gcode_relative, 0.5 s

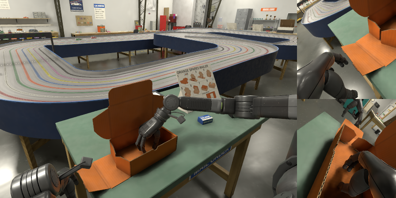R 530 -28 19, 2 4 -100, 21 98 4, 36, tips 15 21 124, 24 72 126, 6 72 125, -10 40 66, -22 39 60. L 504 298 26, -5 -24 -97, -98 21 0, 75, tips 16 -3 124, 24 -93 125, 6 -94 125, -9 -40 66, -22 -39 59. Base. Camera 64 376 534, 69 -59 -42, -65 -76 1

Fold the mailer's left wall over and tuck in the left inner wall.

T1 G91 G1 X-0.3 Y-0.1 Z0.2 A0.0 B0.0 C0.0 S20.4
T2 G91 G1 X-0.5 Y-27.6 Z13.0 A0.0 B-0.1 C-2.4 S68.7
T2 M100 (thumb) -0.7 -4.4 0.1
T2 M100 (index) -0.1 3.5 0.2
T2 M100 (middle) 0.9 1.1 0.0
